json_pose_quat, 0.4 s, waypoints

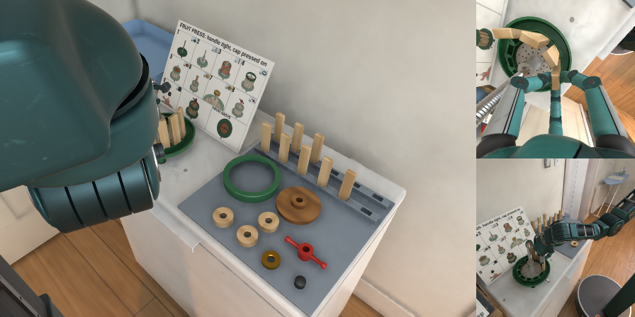R 254 543 150, 13 -1 -99, -94 -32 -12, 10, tips 0 -13 152, 13 7 152, -11 6 151. Base. Camera 79 -269 789, 36 61 -71, 87 -50 1
{"arm": {"position": [0.254, 0.543, 0.150], "rotation": [0.031, -0.809, 0.584, -0.056], "gripper": 0.010, "thumb": [0.000, -0.013, 0.152], "index": [0.013, 0.007, 0.152], "middle": [-0.011, 0.006, 0.151]}, "base": [0.000, 0.000, 0.000]}

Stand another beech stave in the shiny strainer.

{"arm": {"position": [0.251, 0.546, 0.136], "rotation": [0.032, -0.809, 0.584, -0.057], "gripper": 0.000, "thumb": [0.000, -0.004, 0.148], "index": [0.001, 0.002, 0.146], "middle": [-0.003, 0.003, 0.147]}}
